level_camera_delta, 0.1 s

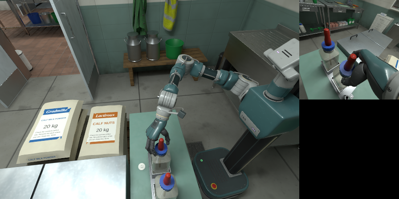R 37 641 325, 23 92 -32, -81 0 -59, 65, tips 15 7 124, 24 87 125, 7 86 125, -10 40 66, -21 39 60. Camera 890, -2 71 70, 100 2 0

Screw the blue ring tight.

R498500499500458500500t500500500i500501500r500500500l501499500
